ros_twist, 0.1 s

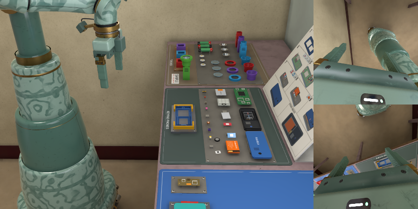R 372 -176 1005, 0 0 -100, 0 100 0, 110. L 168 308 970, -1 -1 -100, 1 -100 1, 110. Base. Camera 732 -1011 1433, -23 83 -51, 97 24 -4

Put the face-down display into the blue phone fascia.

right_twist: {linear: {x: 0.000, y: 0.000, z: 0.000}, angular: {x: 0.00, y: 0.00, z: 0.00}}
right_gripper: {position: 0.110}
left_twist: {linear: {x: 0.000, y: 0.000, z: 0.000}, angular: {x: 0.00, y: 0.00, z: 0.00}}
left_gripper: {position: 0.110}
cmd_vel: {linear: {x: 0.134, y: 0.025}, angular: {z: 0.17}}
